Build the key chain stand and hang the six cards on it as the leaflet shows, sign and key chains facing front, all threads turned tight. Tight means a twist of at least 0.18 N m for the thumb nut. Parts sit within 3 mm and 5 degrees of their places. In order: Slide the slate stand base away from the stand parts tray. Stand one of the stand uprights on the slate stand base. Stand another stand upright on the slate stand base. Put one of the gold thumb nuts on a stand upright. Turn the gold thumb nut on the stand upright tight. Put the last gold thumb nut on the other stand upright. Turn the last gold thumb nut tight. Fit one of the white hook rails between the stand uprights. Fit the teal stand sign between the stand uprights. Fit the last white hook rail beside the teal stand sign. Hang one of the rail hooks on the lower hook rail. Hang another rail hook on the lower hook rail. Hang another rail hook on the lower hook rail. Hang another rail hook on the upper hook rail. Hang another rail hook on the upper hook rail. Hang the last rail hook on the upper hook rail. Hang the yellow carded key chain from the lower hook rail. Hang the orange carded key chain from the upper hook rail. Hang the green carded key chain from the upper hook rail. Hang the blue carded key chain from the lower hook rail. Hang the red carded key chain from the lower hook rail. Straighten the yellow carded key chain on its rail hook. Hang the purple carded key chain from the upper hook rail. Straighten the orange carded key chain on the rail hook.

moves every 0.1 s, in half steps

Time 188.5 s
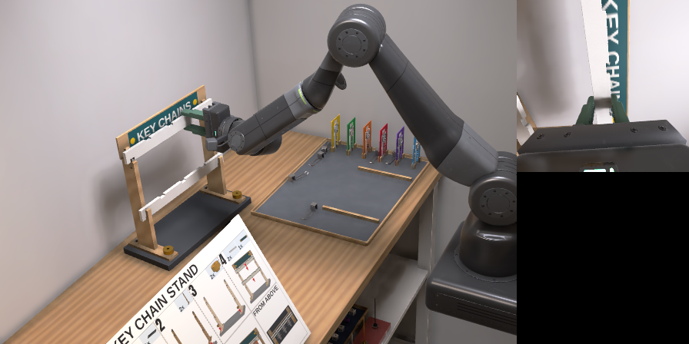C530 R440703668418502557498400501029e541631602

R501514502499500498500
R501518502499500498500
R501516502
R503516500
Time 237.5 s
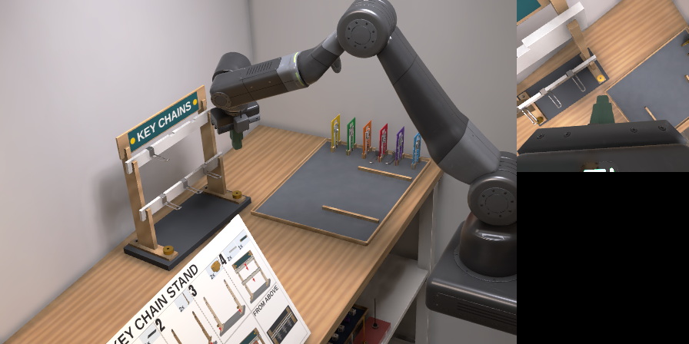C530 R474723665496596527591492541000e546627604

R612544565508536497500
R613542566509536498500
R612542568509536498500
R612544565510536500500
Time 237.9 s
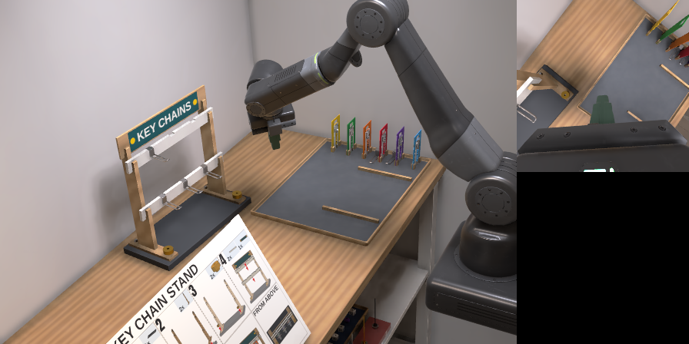C530 R498733679505594533598490515000e552625610

R610544566510534500500
R612542565511534501500
R612542568514534502500
R612544565514534502500
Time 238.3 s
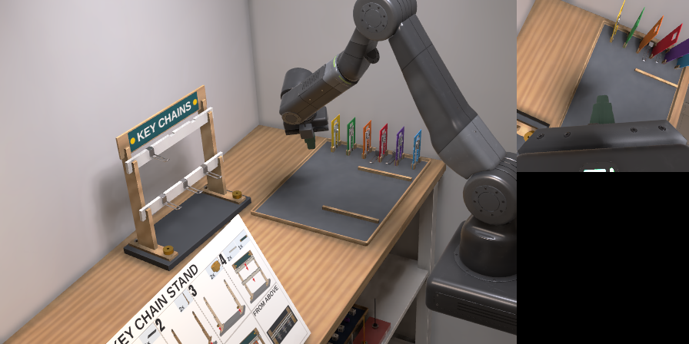C530 R521742694513591539599491489000e557626619

R612544565514534502500
R610542566515534503500
R610542566517534502500
R610542566517532502500
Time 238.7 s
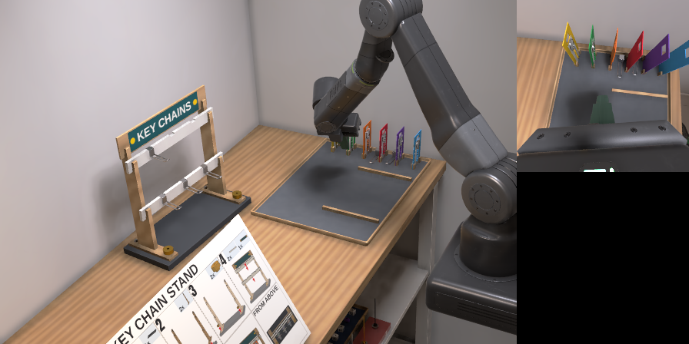C530 R545752708522587544593495464000e561629631

R608542563515532503500
R589542555512526503500
R566538542508518501500
R533522522
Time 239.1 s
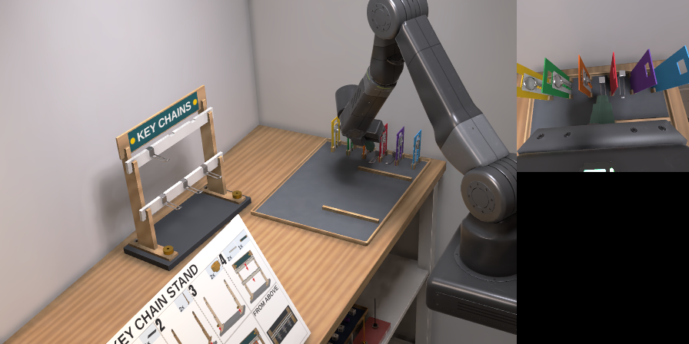C530 R562761719528584546586500448000e567636644

R511506507503502500500
hold
hold
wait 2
R499498496
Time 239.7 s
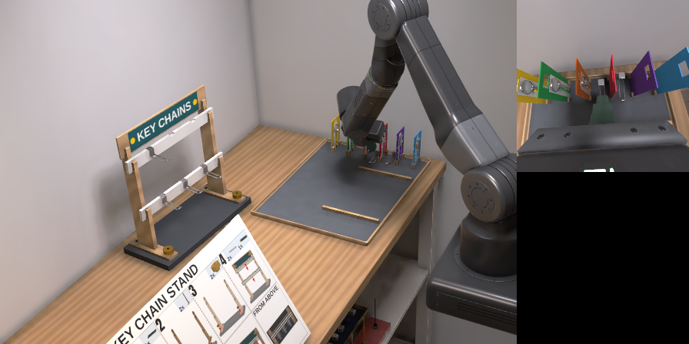C530 R562761719528584546586500448000e567637645

hold
hold
hold
R502502499
R500510500
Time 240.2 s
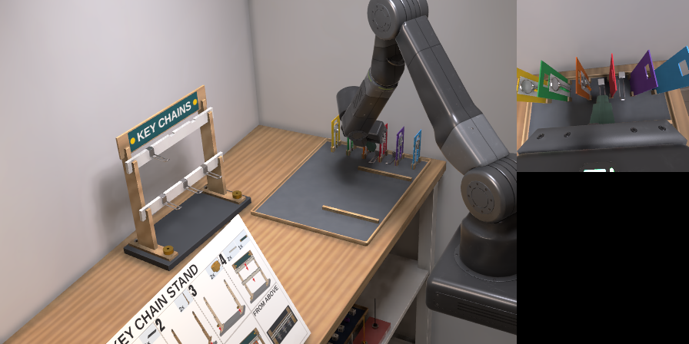C530 R562761719528584547586500448000e567637645

R502522503
R502530506
R502530506
R501526502
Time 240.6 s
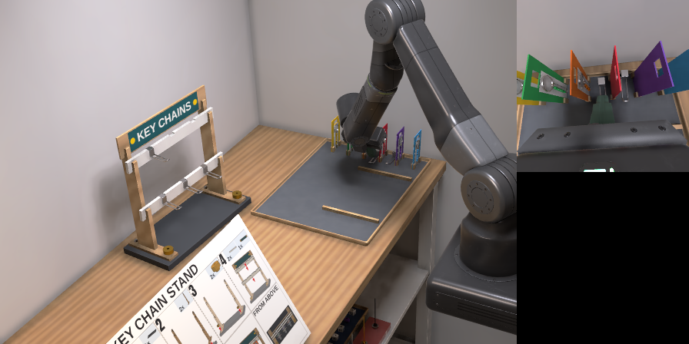C530 R562767720528584546586500448000e566641649

R502516499
R500510497
R499504496
R495500491
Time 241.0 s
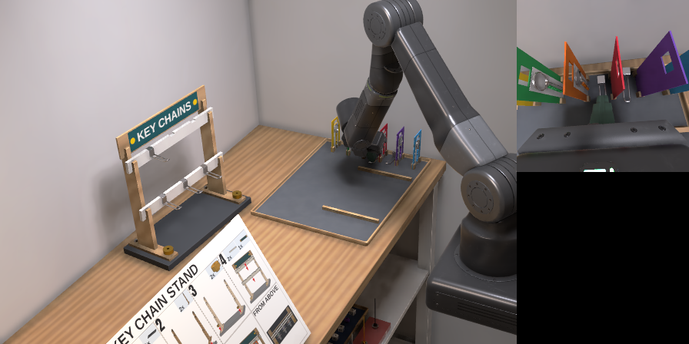C530 R562770720528584547586500448000e565643651

R490498485
R487500480
R483500478
R481500476
